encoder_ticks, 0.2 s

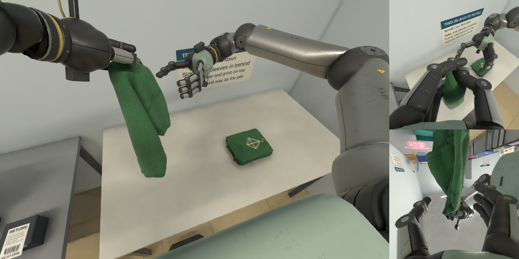R joints 94 48 -94 84 -30 78 -29, 534 -92 588, -42 90 -15, -91 -42 1, 86, tips 0 -57 145, 23 47 146, 0 47 146, -23 47 146. L joints 144 41 -105 131 -49 -4 -116, 512 12 682, 66 -50 -56, -60 -80 0, 0, tips 0 4 141, 23 14 139, 0 -11 150, -23 10 141. Torso joints 934. Base. Head -18 50. Camera 129 -25 856, 61 -20 -77, -31 -95 0
3121,2598,980,3002,1704,2935,1715,86,0,-57,145,23,47,146,0,47,146,-23,47,146,3689,2519,859,3538,1490,2007,723,0,0,4,141,23,14,139,0,-11,150,-23,10,141,934,0,0,2048,1840,2619

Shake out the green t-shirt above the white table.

3101,2597,1007,3031,1708,2901,1731,69,0,-48,144,23,36,146,0,36,146,-23,36,146,3689,2519,859,3538,1489,2008,723,0,0,-14,129,23,15,138,0,15,137,-23,14,139,934,0,0,2048,1840,2619
